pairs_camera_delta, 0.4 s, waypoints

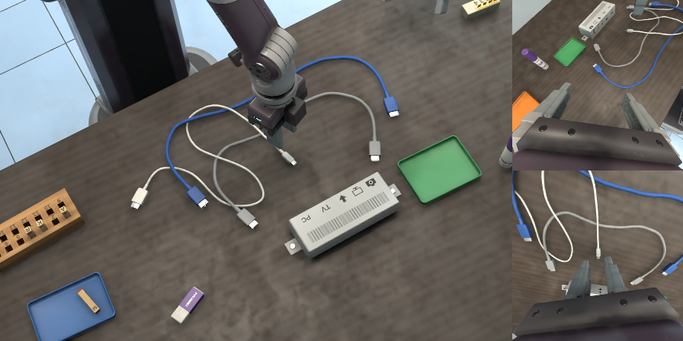R 43 -65 1343, 10 47 88, 61 -73 32, 28. L 272 -294 1380, -13 92 38, -80 -32 51, 94. Camera 1270, -6 -44 -90

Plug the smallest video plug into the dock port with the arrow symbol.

R: position x=+3 y=+19 z=+43 rotation rx=+1.3 ry=+3.3 rz=+7.8 | L: position x=+0 y=+0 z=+0
